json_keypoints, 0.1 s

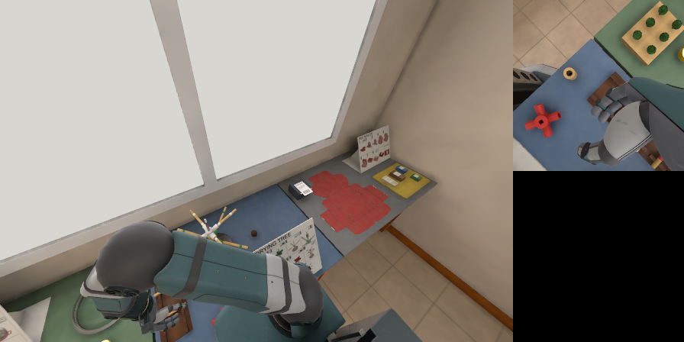R 245 323 180, -3 -76 -65, -16 65 -74, 44, tips 15 18 124, 24 76 125, 6 76 126. Base. Camera 13 134 966, 65 -35 -67, -48 -88 0
{"arm": {"points": [248.8, 413.7, 258.2, 250.5, 302.3, 203.4, 240.4, 343.6, 156.1], "thumb": [14.8, 17.6, 124.1], "index": [23.7, 76.2, 125.1], "middle": [6.5, 76.3, 125.5]}, "base": [0.0, 0.0, 0.000]}

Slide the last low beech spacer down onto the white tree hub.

{"arm": {"points": [263.6, 416.5, 239.4, 230.0, 305.9, 194.1, 236.3, 343.6, 142.7], "thumb": [14.9, 17.4, 124.1], "index": [23.7, 76.8, 125.0]}, "base": [-0.1, 0.0, -0.001]}
